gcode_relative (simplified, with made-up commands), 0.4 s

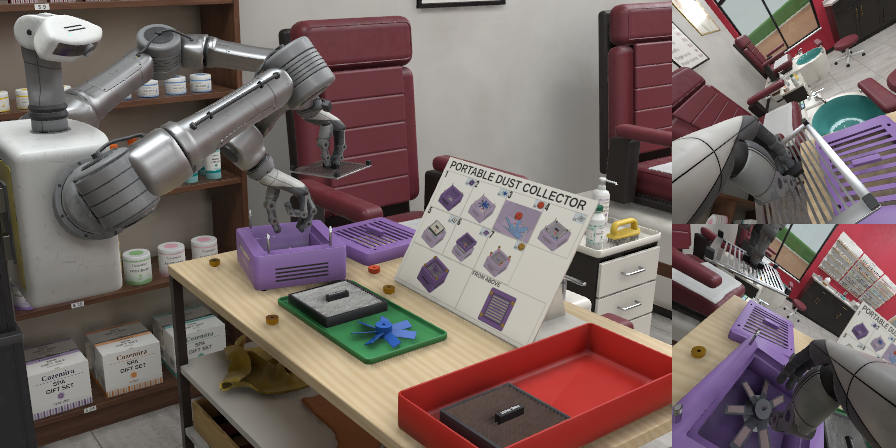R 572 77 110, 0 1 -100, 96 -26 0, 38, tips 14 24 134, 26 77 135, 7 78 135, -11 43 71. L 780 219 204, 0 0 -100, -94 -34 0, 7, tips 16 -37 134, 26 -60 135, 8 -60 134, -11 -47 60. Base. Camera -277 -1427 669, 52 80 -31, 84 -55 -1

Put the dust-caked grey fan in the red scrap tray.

T1 G91 G1 X0.0 Y0.3 Z-4.6 A-0.1 B0.1 C-5.2 S37.8
T2 G91 G1 X0.0 Y0.0 Z0.0 A0.0 B0.0 C0.0 S0.0
